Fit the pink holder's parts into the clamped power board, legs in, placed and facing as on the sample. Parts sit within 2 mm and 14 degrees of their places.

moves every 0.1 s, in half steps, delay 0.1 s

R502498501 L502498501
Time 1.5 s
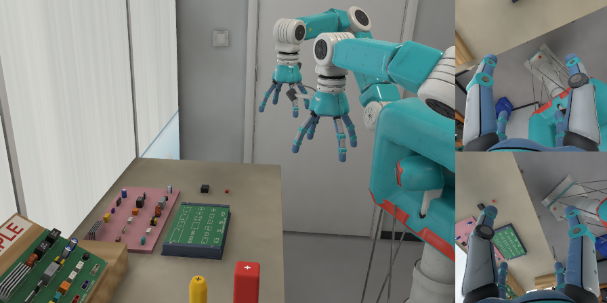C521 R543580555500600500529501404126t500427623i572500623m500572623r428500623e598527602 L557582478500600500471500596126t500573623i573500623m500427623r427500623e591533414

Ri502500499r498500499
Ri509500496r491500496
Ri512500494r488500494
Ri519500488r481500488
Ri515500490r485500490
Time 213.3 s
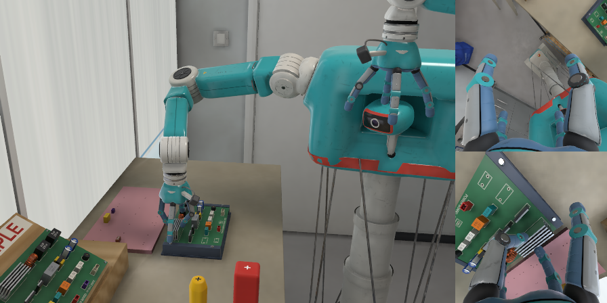C521 R467649504499600502401499510017t500485623i579500621m500516623r424500622e471569571 L577552448500600500403500525126t500573623i573500623m500427623r427500623e648512440

hold
hold
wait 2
R499500502
hold
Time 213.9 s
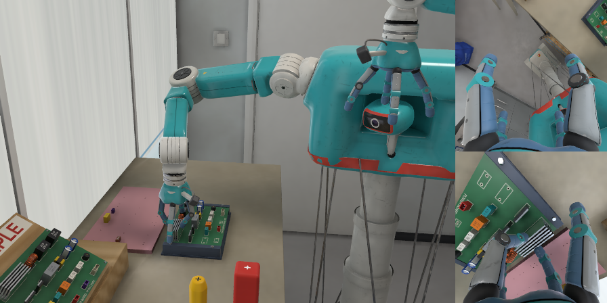C521 R467650504499600502401499510017t500485623i579500621m500516623r424500622e471569571 L577552448500600500403500525126t500573623i573500623m500427623r427500623e648512440

R502500501
hold
hold
hold
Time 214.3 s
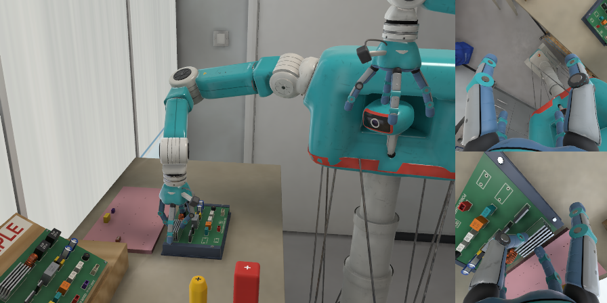C521 R467650504499600502401499510017t500485623i579500621m500516623r424500622e471570571 L577552448500600500403500525126t500573623i573500623m500427623r427500623e648512440

R500500500502498501500t500503499m500494498
R502502501503498503500t500500499m500499500
Rt500499500m500501500
Rt500497500m500503500
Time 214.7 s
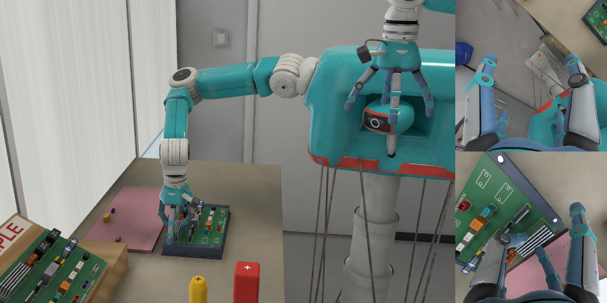C521 R467650504498600504400498509019t500484623i579500621m500516624r424500622e471570570 L577552448500600500403500525126t500573623i573500623m500427623r427500623e648512440

hold
Rt500498500
hold
hold
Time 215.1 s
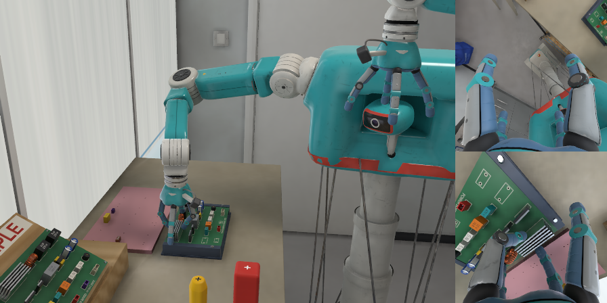C521 R467651504498600504400497509024t500481623i579500621m500519624r424500622e471570570 L577552448500600500403500525126t500573623i573500623m500427623r427500623e648512440

R496484505
R488470511
R464470526i507500496r492500496e504468525
R436478546498500499500t500504500i518500488m500495499r480500487e511474535
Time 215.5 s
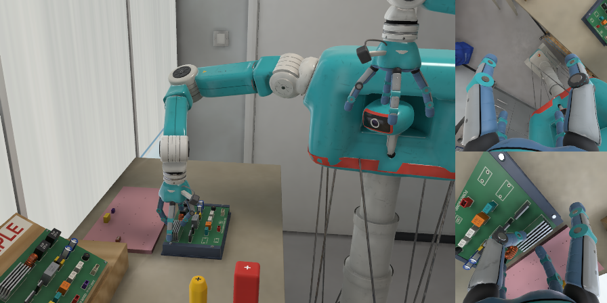C521 R466648505498600504400497509025t500481623i579500621m500519624r424500622e470567571 L577552448500600500403500525126t500573623i573500623m500427623r427500623e648512440

R411488563t500503499i516500489m500494498r482500488
R397494573498500499500t500506497i506500495m500489495r492500494
R392500575t500501500i504500496m500499500r495500495
R392506575498500499500t500503499i502500498m500497498r498500499
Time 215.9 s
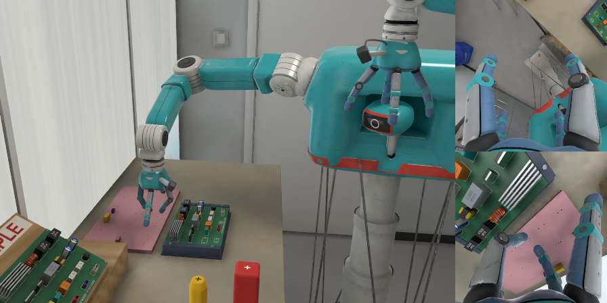C521 R448645518499600503400498509015t500485622i593500611m500513622r407500611e473562579 L577552448500600500403500525126t500573623i573500623m500427623r427500623e648512440

R395512574t500504499i496500503m500495498r504500503
R400518572497500501500t500499501i502500499m500501501r498500499
R411522565t500501500i500500501m500498500r499500500
R427526553t500498501i503500497m500503502r496500497
